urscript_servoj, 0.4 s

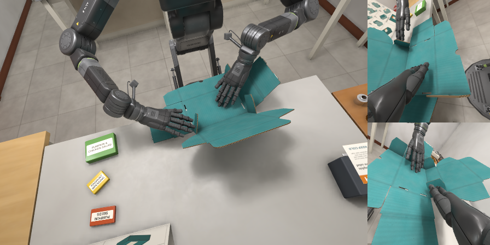R joints 35 53 -49 91 98 -53 -59, 440 -215 823, 5 15 -99, 30 94 16, 29, tips 55 104 74, 27 143 97, 3 153 102, -17 145 97, -40 122 87. L joints 25 36 -53 122 38 -79 7, 312 88 812, -11 18 -98, -57 80 21, 30, tips 55 -104 74, 27 -143 98, 4 -154 101, -18 -146 97, -40 -123 86. Torso joints 332. Base. Camera 797 -138 1467, -49 -2 -87, 18 98 -12
servoj([0.6130, 0.9187, -0.8597, 1.5920, 1.7109, -0.9257, -1.0344]) # right
rq_move(178) # right
set_thumb([0.055, 0.104, 0.074]) # right
set_index([0.027, 0.143, 0.097]) # right
set_middle([0.003, 0.153, 0.102]) # right
set_ring([-0.017, 0.145, 0.097]) # right
set_little([-0.040, 0.122, 0.087]) # right
servoj([0.4374, 0.6319, -0.9276, 2.1319, 0.6643, -1.3789, 0.1252]) # left
rq_move(176) # left
set_thumb([0.055, -0.104, 0.074]) # left
set_index([0.027, -0.143, 0.098]) # left
set_middle([0.004, -0.154, 0.101]) # left
set_ring([-0.018, -0.146, 0.097]) # left
set_little([-0.040, -0.123, 0.086]) # left
set_torso([0.332])
set_base([0.000, 0.000, 0.0000])

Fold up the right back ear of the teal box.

servoj([0.7965, 0.8028, -1.0286, 1.6576, 1.3626, -1.0870, -0.6362]) # right
rq_move(177) # right
set_thumb([0.056, 0.104, 0.074]) # right
set_index([0.026, 0.143, 0.097]) # right
set_middle([0.005, 0.154, 0.101]) # right
set_ring([-0.017, 0.144, 0.097]) # right
set_little([-0.040, 0.124, 0.084]) # right
servoj([0.4635, 0.6025, -0.9536, 2.0813, 0.6819, -1.4599, 0.1310]) # left
rq_move(214) # left
set_index([0.027, -0.145, 0.095]) # left
set_middle([0.004, -0.127, 0.123]) # left
set_ring([-0.018, -0.147, 0.096]) # left
